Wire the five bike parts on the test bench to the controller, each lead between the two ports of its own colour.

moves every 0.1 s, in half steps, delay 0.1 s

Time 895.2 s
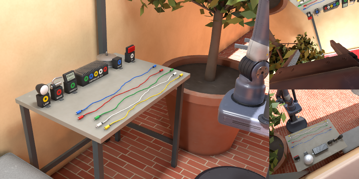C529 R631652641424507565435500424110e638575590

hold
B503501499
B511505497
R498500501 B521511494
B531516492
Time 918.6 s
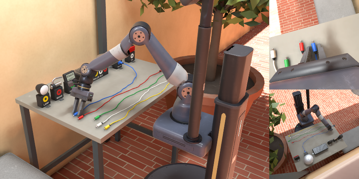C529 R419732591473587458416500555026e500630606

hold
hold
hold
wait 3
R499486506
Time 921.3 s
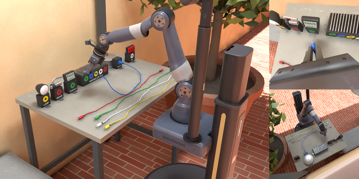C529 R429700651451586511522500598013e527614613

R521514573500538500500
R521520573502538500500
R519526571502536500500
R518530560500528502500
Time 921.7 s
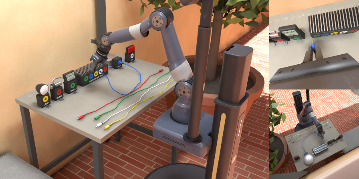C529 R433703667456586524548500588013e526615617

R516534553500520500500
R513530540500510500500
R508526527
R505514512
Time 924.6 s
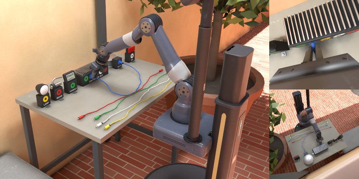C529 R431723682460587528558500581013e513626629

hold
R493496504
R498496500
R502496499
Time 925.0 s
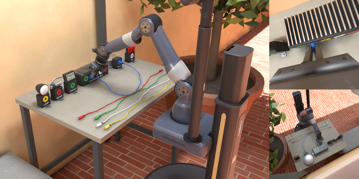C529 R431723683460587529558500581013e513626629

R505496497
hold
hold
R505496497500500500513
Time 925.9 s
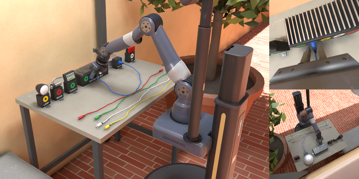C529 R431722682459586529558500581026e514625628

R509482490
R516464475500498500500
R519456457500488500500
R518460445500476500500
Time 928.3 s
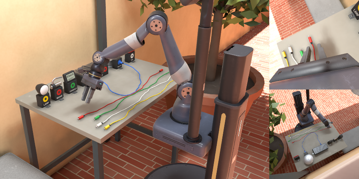C529 R431716591466587464427500568026e520616604

R487524460500484502500
R490520473
R495512486
hold
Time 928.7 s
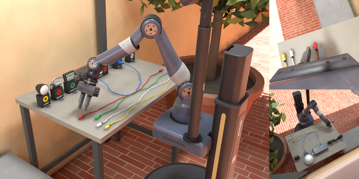C529 R428721583469586460420499561026e513620602

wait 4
R501498502
hold
hold
hold
R500518498500508500500
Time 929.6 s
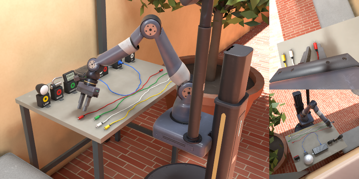C529 R428721583469586460421499561026e512620602

R497538495500514500500
R495544495
R499536498
R500528500
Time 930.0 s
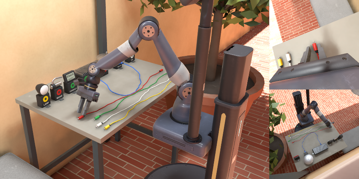C529 R427728582467586462425499566026e509622601

R502520500500502500500
hold
hold
R502502500500500500474
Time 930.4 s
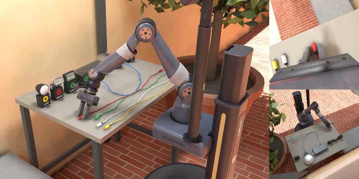C529 R427732582466586462425499566026e507624601

hold
hold
R499502504
hold
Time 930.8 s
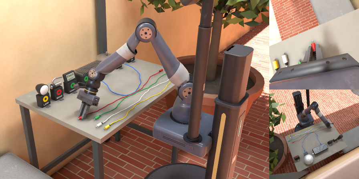C529 R427732582467586462425500566013e507624601

hold
R499486504500504500500
R500470508500510500500
R500458510500518502500
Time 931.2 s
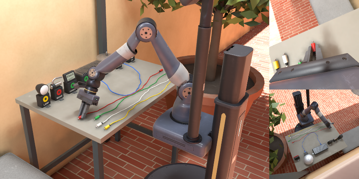C529 R427731583466586463427500568013e507624601

R499458512500526502500
R496456516500532500500
R493458521500536500500
R489462526500536500500
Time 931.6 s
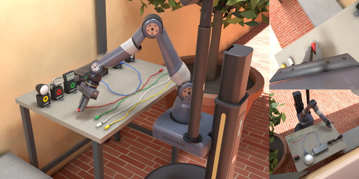C529 R426722586458586471442500582013e514619600

R488464532500536500500
R485468535500536500500
R483474537500536500500
R480478538501536502500
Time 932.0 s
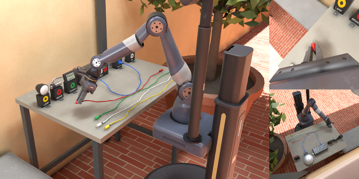C529 R423715593452586483466500594013e519617600

R479482542501536502500
R479486542500536500500
R477488542500536500500
R475490541500536500500
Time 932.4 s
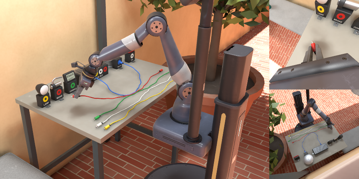C529 R418711601449586496493500600013e519617600

R475494541500536502500
R476496539500536502500
R476496539500536500500
R473498541500536500500
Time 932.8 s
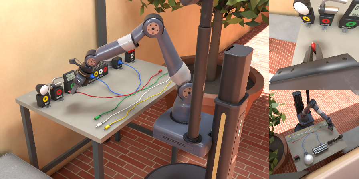C529 R412710610450586510519500598013e515619601

R471500540500538500500
R472502536500536500500
R471502534500536502500
R471502534500532502500
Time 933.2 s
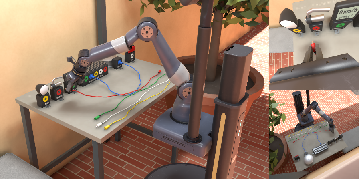C529 R406710618455586523545500589013e508623601

R474502531500524500500
R475502525500514500500
R476502521
R487500511
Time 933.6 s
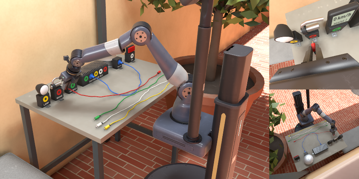C529 R400711625459586529559501581013e501629602

hold
hold
R504498501
R502502500
R500516502
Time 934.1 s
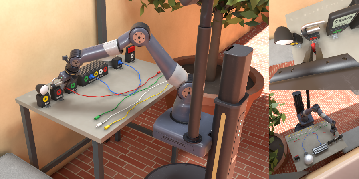C529 R398712625458586529558501581013e500630603

R499534504
R496540507
R494538507
R494526507
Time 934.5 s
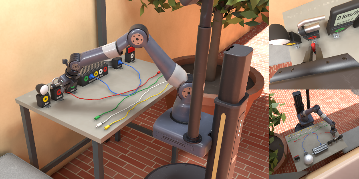C529 R397718626458586529558501581013e497632603

R494516507
R494506509
R492502508
R489498510
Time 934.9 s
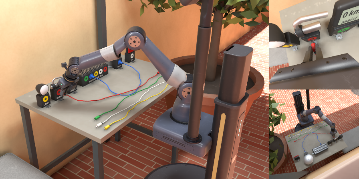C529 R395722628458586529558501581013e495635604

R487496511
R485496511
R484496513
R484496513
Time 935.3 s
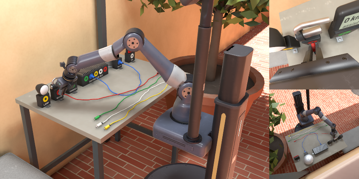C529 R393722629459587529559500581013e493638605

R487496509
R487496509
hold
hold
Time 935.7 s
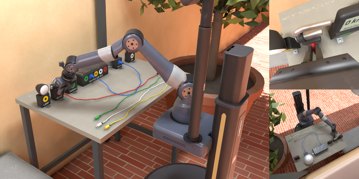C529 R392722630460587529559500581013e492639606

R495496505
R500496502
R504496499
R505496497
hold
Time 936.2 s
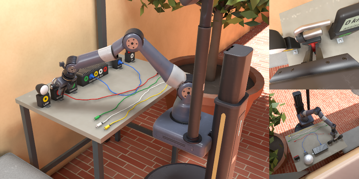C529 R392722630459586529558501581013e493638605

hold
R506496500500500500513
hold
hold
